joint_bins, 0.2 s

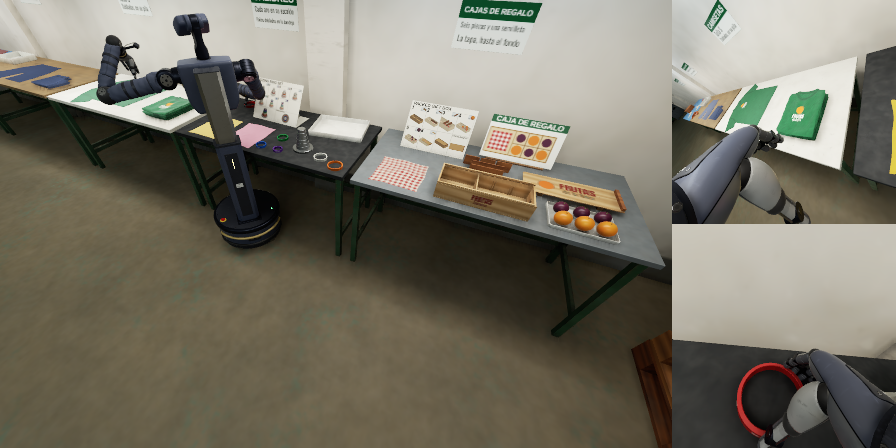R joints 45 16 -45 56 -3 -75 110, 702 -266 820, 33 8 -94, 31 -95 3, 96, tips 15 -11 123, 21 103 125, 4 99 125, -12 94 122, -27 95 107. L joints -8 78 50 122 85 -98 23, 386 433 1213, 0 0 -100, -100 0 0, 96, tips 15 12 123, 21 -106 124, 4 -106 125, -13 -107 122, -28 -104 102. Torso joints 752. Base. Camera -1897 -39 1777, 67 -26 -70, -37 -93 0

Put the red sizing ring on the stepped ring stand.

128 131 127 136 131 123 126 218 128 128 128 127 130 128 128 129 128 128 128 128 128 128 128 128 128 128 128 128 128 128 255 128 128 128 128 128 128 128 128 128 128 128 128 128 128 128 128 128 128 128
